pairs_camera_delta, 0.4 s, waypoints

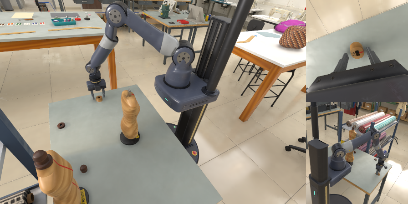R -373 -39 1049, -8 76 65, 90 -23 38, 58. Base. Camera 1448, 9 -76 -65

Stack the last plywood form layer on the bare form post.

position x=-1 y=+7 z=+5 rotation rx=+0.1 ry=-0.3 rz=+0.4 grip=-4 | base forward=+0 left=+0 turn_left=+0.0
